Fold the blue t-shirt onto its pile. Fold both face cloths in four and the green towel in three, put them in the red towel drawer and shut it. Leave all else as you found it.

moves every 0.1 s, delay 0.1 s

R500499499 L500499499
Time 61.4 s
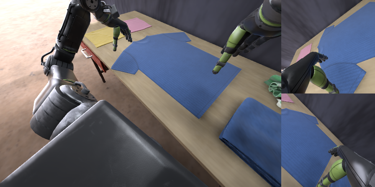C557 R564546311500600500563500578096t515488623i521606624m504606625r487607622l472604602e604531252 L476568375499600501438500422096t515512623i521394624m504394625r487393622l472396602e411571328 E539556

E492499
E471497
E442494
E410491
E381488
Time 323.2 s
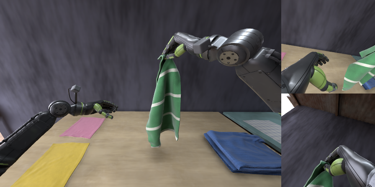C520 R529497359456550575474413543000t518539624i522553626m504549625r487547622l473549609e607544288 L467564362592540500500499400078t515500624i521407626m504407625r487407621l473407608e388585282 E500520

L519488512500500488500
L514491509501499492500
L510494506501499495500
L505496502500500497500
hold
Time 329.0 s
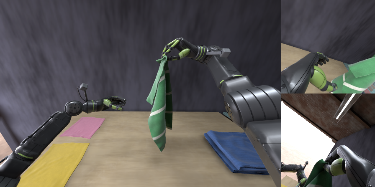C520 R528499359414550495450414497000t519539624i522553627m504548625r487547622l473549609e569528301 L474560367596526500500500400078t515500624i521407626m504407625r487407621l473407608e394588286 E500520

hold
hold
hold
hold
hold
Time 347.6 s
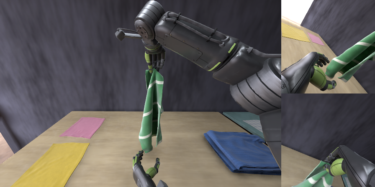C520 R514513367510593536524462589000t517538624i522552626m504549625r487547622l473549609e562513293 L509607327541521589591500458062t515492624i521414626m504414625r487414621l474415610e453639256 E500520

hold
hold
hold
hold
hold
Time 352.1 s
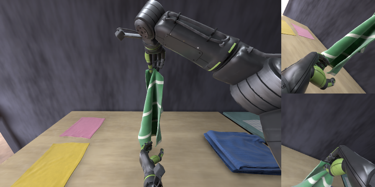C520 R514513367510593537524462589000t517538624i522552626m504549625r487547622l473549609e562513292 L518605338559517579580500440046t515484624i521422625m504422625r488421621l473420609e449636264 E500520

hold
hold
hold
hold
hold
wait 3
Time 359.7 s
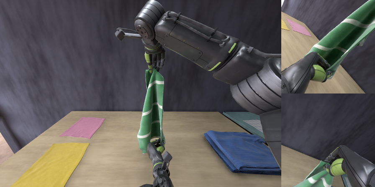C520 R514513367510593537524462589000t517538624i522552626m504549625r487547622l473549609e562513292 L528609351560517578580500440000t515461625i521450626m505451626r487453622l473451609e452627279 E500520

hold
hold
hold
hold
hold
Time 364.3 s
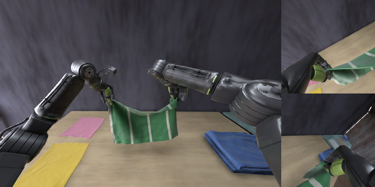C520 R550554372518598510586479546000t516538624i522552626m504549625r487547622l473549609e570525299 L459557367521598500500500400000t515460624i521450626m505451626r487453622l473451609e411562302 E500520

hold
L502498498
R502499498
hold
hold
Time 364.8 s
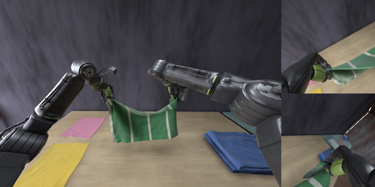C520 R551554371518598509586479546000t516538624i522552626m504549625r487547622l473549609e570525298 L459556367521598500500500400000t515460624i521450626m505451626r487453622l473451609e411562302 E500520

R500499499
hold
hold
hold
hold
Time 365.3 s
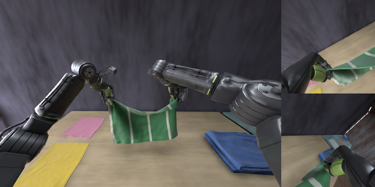C520 R551554372518598510586479546000t516538624i522552626m504549625r487547622l473549609e570525299 L459556367521598500500500400000t515460624i521450626m505451626r487453622l473451609e411562302 E500520

R501499498
hold
hold
hold
hold
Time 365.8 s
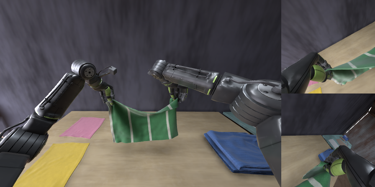C520 R551554372518598510586479546000t516538624i522552626m504549625r487547622l473549609e570525299 L459556367521598500500500400000t515460624i521450626m505451626r487453622l473451609e411562302 E500520

hold
hold
hold
hold
hold
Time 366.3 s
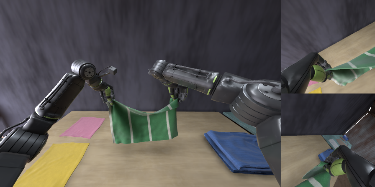C520 R551554372518598510586479546000t516538624i522552626m504549625r487547622l473549609e570525299 L459556367521598500500500400000t515460624i521450626m505451626r487453622l473451609e411562302 E500520

hold
hold
hold
hold
hold
hold
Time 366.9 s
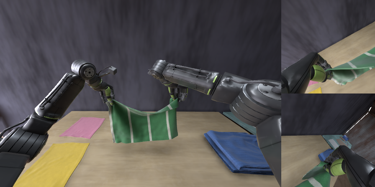C520 R551554372518598510586479546000t516538624i522552626m504549625r487547622l473549609e570525299 L459556367521598500500500400000t515460624i521450626m505451626r487453622l473451609e411562302 E500520

hold
R501501500500501501500 L500501500500500501500
R502504501500502501500e495500501 L499503503
R502507502500503501500e493499501 L497506506500500502500
R503508503500504501500e493501502 L496508507500500502500
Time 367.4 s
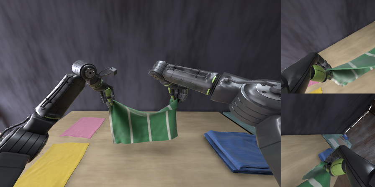C520 R551556373517598509588481543000t516538624i522552626m504549625r487547622l473549609e569525299 L458559369519598500500500400000t515460624i521450626m505451626r487453622l473451609e411562302 E500520

R503510504500505501500 L495510509500500503500
R504512505500506502500 L495512511500500503500
R504513506500506502500 L495512512500500503500
R504513506499506502500 L495512512501500503500
R504514506499506501500 L494512512501500503500
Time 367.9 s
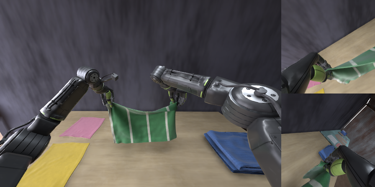C520 R553564376515599505593484533000t516538624i522552626m504549625r487547622l473549609e566529301 L455566376513599500500500400000t515460624i521450626m505451626r487453622l473451609e412564303 E500520

R504513505500506501500 L494512511500500503500
R503511504500505502500 L496510510500500503500
R504509503500504502500 L496509508500499503500
R503507502500503501500 L497506505
R502504501500502500500 L498504503501500501500
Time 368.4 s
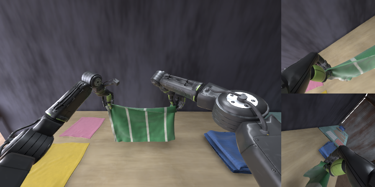C520 R554569379513599504595486526000t516538624i522552626m504549625r487547622l473549609e562533304 L452571381509600500500500400000t515460624i521450626m505451626r487453622l473451609e414565303 E500520

R501502500 L499501501
hold
R501499498
hold
hold
hold
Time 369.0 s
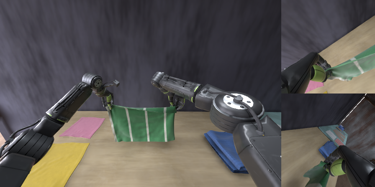C520 R554570379514599504596486526000t516538624i522552626m504549625r487547622l473549609e562534304 L452571382509600500500500400000t515460624i521450626m505451626r487453622l473451609e414565303 E500520

hold
hold
hold
hold
hold
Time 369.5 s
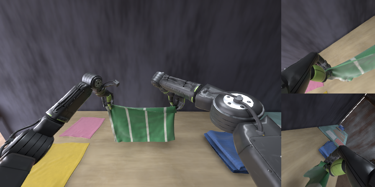C520 R554570379514599504596486526000t516538624i522552626m504549625r487547622l473549609e562534304 L452571382509600500500500400000t515460624i521450626m505451626r487453622l473451609e414565303 E500520

hold
hold
R501502501501501502500 L501502500500500501500
R502505504502502503500 L501505502500500502500
R502509507503503505500 L501508504500500503500
R502511509505503506500 L501510505500500504500
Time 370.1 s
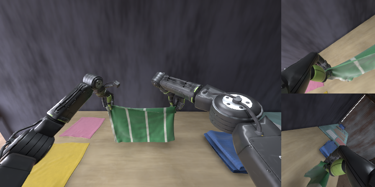C520 R555573382509599506597489523000t516538624i522552626m504549625r487547622l473549609e561536305 L452574383506600500500500400000t515460624i521450626m505451626r487453622l473451609e414566304 E500520

R503515510506504507500 L501514505499500505500
R503517508506504508500 L501516504500500505500
R502520503503503506500 L501518500
R501520497499502503500 L500519495500500501500
R501519490497501501500e506506501 L499519489
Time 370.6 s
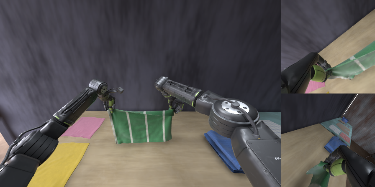C520 R555582386500599512599498517000t516538625i522552626m504549625r487547622l473549609e564542306 L452582385500600500500500400000t515460624i521450626m505451626r487453622l473451609e414570303 E500520

R500518484497500500500e511503500 L499518484
R501515480496500500500e514503498 L499515479501500500500
R501513478496500500500 L500512477502500500500
R501511478496500500500 L501511477503500500500e482510488
R501511477496500500500 L501511476e484511488
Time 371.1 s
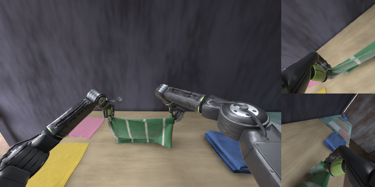C520 R555591377500600506599499517000t516538625i522552626m504549625r487547622l473549609e573542305 L452592375500600502500502400000t515460624i521450626m505451626r487453622l473451609e405578298 E500520

R501511476495500501500 L500511476502501500500e486512488
R501512476495500501500e510498497 L500511476502500500500
R501512478495500500500e506495497 L500511477502500500500
R501512478494500500500e504495497 L500512477502500500500
R501513478494500500500e504495497 L500512477503500500500
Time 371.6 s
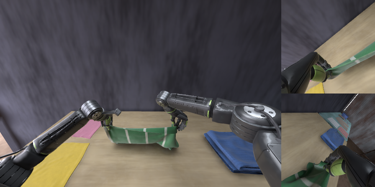C520 R555598364500600497599501517000t516538625i522552626m504549625r487547622l473549609e579541303 L452599363500600507500507400000t515460624i521450626m505451626r487453622l473451609e397585290 E500520

R501514478494500500500e504498498 L500513477503500500500
R500513478494501500500 L500513477503500500500
R501513479494500500500 L500514477502500500500
R501514479494500501500e504502499 L500514478502500500500
R501515479493500501500e501498499 L500514478502500500500
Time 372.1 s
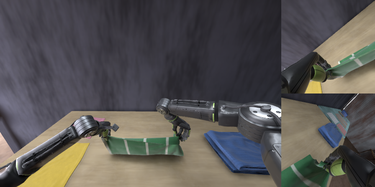C520 R555606352500599486599503517000t516538625i522552626m504549625r487547622l473549609e583541302 L452607351500599512500512401000t515460624i521450626m505451626r487453622l473451609e391590282 E500520

R501515480493500500500e501501500 L500515478502500500500
R501516481494500500500e502505501 L500515479503500500500
R501517480494500500500 L500517480
R501517481494500500500 L500517480502500500500
R501517481494501500500 L500516480502500500500
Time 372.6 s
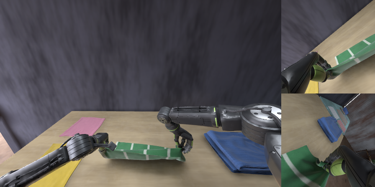C520 R555616341500596474599505516000t516538625i522552626m504549625r487547622l473549609e584543302 L452617339500598517500517402000t515460624i521450626m505451626r487453622l473451609e386594273 E500520

R500517481494501500500 L500517480502500500500
R500517482494500500500 L501518480502500500500
R501518482494499500500 L500518481503500500500
R501519483495500500500 L500518482503500500500
R501519484495500500500 L500519482502500500500e494503486
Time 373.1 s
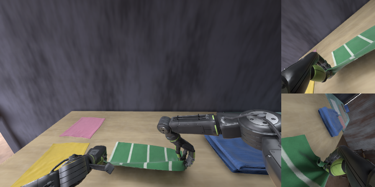C520 R555626332500593464599506516000t516538625i522552626m504549625r487547622l473549609e586549303 L452626330500598522500522402000t515460624i521450626m505451626r487453622l473451609e382598264 E500520

R501517486496500500500 L501517484502500500500
R501514488497500501500 L500514487502500501500
R501510490498500501500 L500511490502500500500
R501507493498500500500 L501507493
R500504496 L501503496
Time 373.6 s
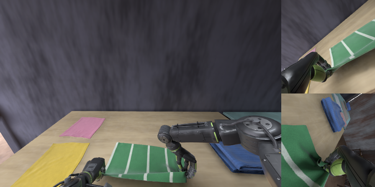C520 R555634325500591458599508515000t516538625i522552626m504549625r487547622l473549609e586554304 L452635323500597525500525403000t515460624i521450626m505451626r487453622l473451609e380600259 E500520

L500500498
hold
hold
hold
E500503
E500522
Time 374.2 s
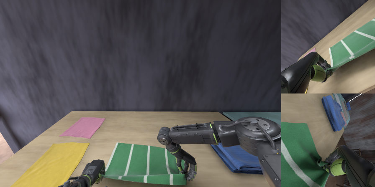C520 R555634325500591458599507515000t516538625i522552626m504549625r487547622l473549609e586554304 L452635323500597525500525403000t515460624i521450626m505451626r487453622l473451609e380600259 E500520

E500552
E500581
E500595
E500588
E500561
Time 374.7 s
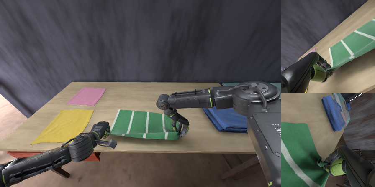C545 R555625327500591458599507515000t516538624i522552626m504549625r487547622l473549609e586544306 L452626326500597525500525403000t515460624i521450626m505451626r487453622l473451609e380591261 E500544

hold
hold
hold
hold
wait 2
R501500499499500500500 L501501498501500501500
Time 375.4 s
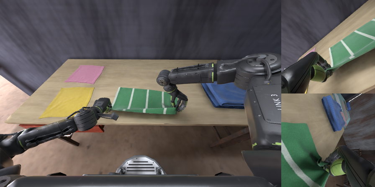C549 R555623328500591458599507515000t516538624i522552626m504549625r487547622l473549609e586543307 L452624326500597525500525403000t515460624i521450626m505451626r487453622l473451609e380589262 E500549

R501502499497500500500 L501503497502500501500
R500505500496500500500 L500505495502500500500
R500507500495500500500 L500506494503501500500
R500508501494500500500 L500508494503501500500
R500508502493500500500 L500509494504500500500
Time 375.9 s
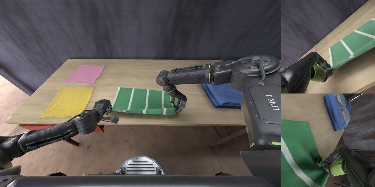C549 R555627328500587450599509515000t516538624i522552626m504549625r487547622l473549609e583546309 L452627325500596529499529404000t515460624i521450626m505451626r487453622l473451609e380590259 E500549

R500509504e490506504 L500510494
R500509506 L501509494503500500500
R500507506 L500507496
R501506505 L500505496502500500500
R501505504 L501503497
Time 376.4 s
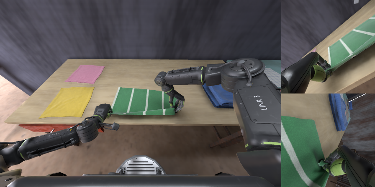C549 R555631331500585447599509514000t516538624i522552626m504549625r487547622l473549609e579549310 L452632323500594534500534406000t515460624i521450626m505451626r487453622l473451609e380592255 E500549

R500503503 L501503498
R500501501
hold
hold
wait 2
Rt503533483 Lm500510494
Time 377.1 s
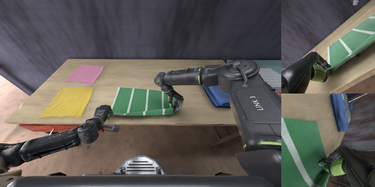C549 R555632332500585447599509514000t516538624i522552626m504549625r487547622l473549609e579550311 L452633322500594534500534406000t515460624i521450626m505451626r487453622l473451609e380593255 E500549

Rt502523489i498487494m500498498r499507501l498506502 Lt503476488i498513494m500504496r499495501l498496501
Rt499497499i500510501m500517501r498524503l496518503 Lt501498497i500495500m501489500r499487501l498487501
Rt499475500i500527500m500529501r499531501l500528502 Lt500518500i500481500m502476500r500475500l499476500
Rt499469500i499528499m500532500r500526499l502529499 Lt501523501i501477500m501480501r500481500l501477499
Rt500473500i499519499m500519500r502513498l503520498 Lt500522501i500481499m500486500r501490499
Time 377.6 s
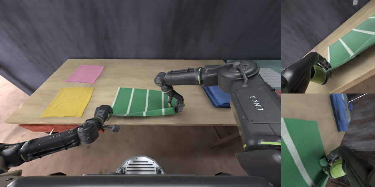C549 R555632332500585447599509514041t515519625i521574626m504576626r486577623l471577612e579550311 L452633322500594534500534406026t515473624i521433626m504431625r487432622l471429610e380593255 E500549

Rt500488500i500512499m500510499r502509498l501511498 Lt500509500i500491499m500493500r501493499
Rt500497500 Li500498500
Ri500504500 Lt500499500
Rt500501500i500501500
hold
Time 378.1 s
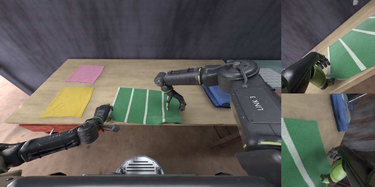C549 R555632332500585447599509514063t515508624i521586626m504586625r488586622l472588610e579550311 L452633322500594534500534406042t515482624i521425626m504424625r488425621l472423609e380593255 E500549

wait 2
R501495499 L500497497
R501489500501499501500 L500494495
R501482500503498501500 L500491492
R502478500504497501500 L500489490
R504476501505496502500 L498488492
R506476501505494502500 L498490496
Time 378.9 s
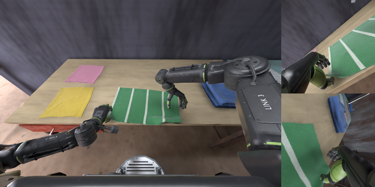C549 R555624333500587451598510518063t515508624i521586626m504586625r488586622l472588610e583544308 L451629319500594534500534406042t515482624i521425626m504424625r488425621l472423609e378591254 E500549

R504484500503496502500 L500494499499500500500
R502494500
R501499500500500500500
hold
hold
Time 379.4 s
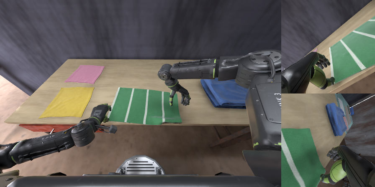C549 R556619334501589455597511523063t515508624i521586626m504586625r488586621l472588610e586541307 L451627319500594533500533406042t515482624i521425626m504424625r488425621l472423609e378590254 E500549

hold
R501496499501498501500t500503500i500499500m500499500r500499500l500499500 L500496501499500500500t500509501i500491500m500491500r500490500l501490500
R503493500503495502500t500508500i500497500m500498500 L499493504497501501500
R504490501505493503500t500503500i500499500m500499500 L498489506495501501500t500508500
R504487501506491504500t500498500e513486491 L497486506494502501500
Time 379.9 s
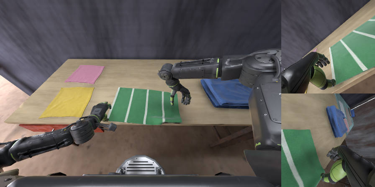C549 R557617334501591459595512530056t515513624i521584626m504585625r488585622l472587610e589538305 L450625320500596529499529404058t515490625i521417626m504416625r488415621l473413609e378588256 E500549

R504485501507488505500 L497482507493502501500
R503484502508486506500 L498481508492502500500
R499486503507485505500 L502482509493503500500
R494489504506484504500 L505484510495502500500e505494518
R490492505505483504500 L507487512496501500500
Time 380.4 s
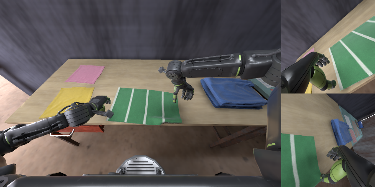C549 R557610337502596471582515556060t515509624i521584626m504585625r488585622l472587610e596533300 L450617325500599517495517402060t515491624i521416626m504416625r488415621l473413609e378583264 E500549

R488493505505483503500 L509490513497501500500
R486494505505483503500 L509490512497500501500
R485495505505483503500 L510490512497500500500
R486495505505483503500e501495498 L510490512498501500500
R486494505505483503500 L510490512498501500500
